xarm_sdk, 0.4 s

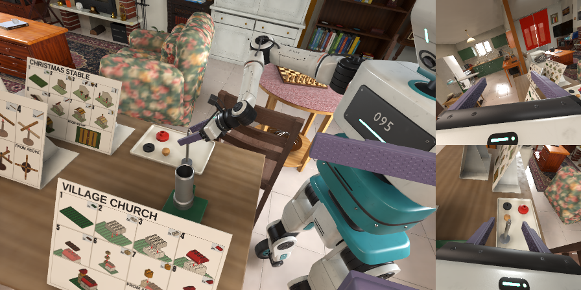R 511 -349 160, 59 -43 -68, -59 -81 0, 78. L 494 238 608, 88 -47 -7, -47 -86 -19, 128. Base. Camera 610 307 727, -24 -70 -67, -97 21 13
right.set_servo_cartesian([510.5, -349.2, 160.2, -179.9, -46.8, -36.2])
right.set_gripper_position(516)
left.set_servo_cartesian([493.7, 238.3, 608.3, -110.3, -78.3, -98.0])
left.set_gripper_position(850)
base.move(0.0, 0.0, 0.0)

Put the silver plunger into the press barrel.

right.set_servo_cartesian([511.7, -349.5, 157.4, -179.8, -46.8, -36.2])
right.set_gripper_position(250)
left.set_servo_cartesian([493.6, 238.3, 608.5, -110.1, -78.3, -98.2])
